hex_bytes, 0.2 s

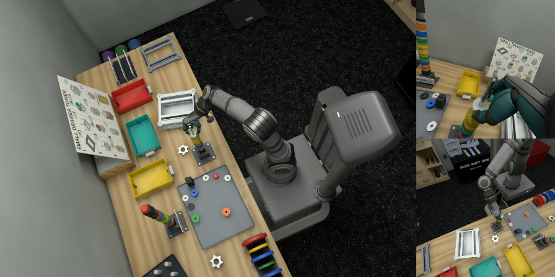R -267 1257 543, -2 91 -41, -100 -2 2, 16, tips 14 18 105, 13 56 105, 5 37 56. Base. Camera 2268, -15 92 37, 99 16 0

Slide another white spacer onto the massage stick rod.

7CC7FB87E800800800FF6800800800800800800800800800800800800
